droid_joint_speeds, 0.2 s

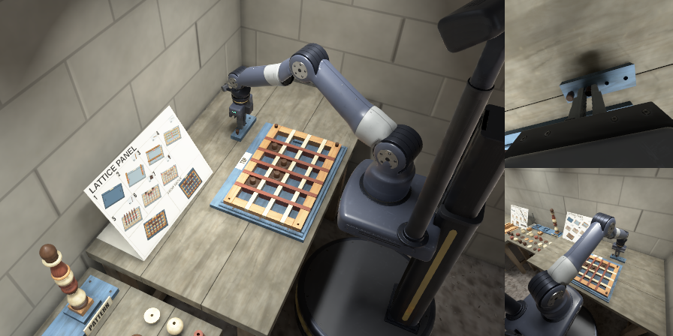R joints 14 70 48 0 62 -14, 657 -154 42, 0 0 -100, -1 -100 0, 12. Torso joints 539. Base. Camera 36 1026 1227, 30 -61 -73, -90 -43 -1

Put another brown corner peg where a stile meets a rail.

[0.00, -0.12, 0.03, 0.00, 0.09, 0.00, 1.00, 0.000, 0.000, 0.000, 0.00]
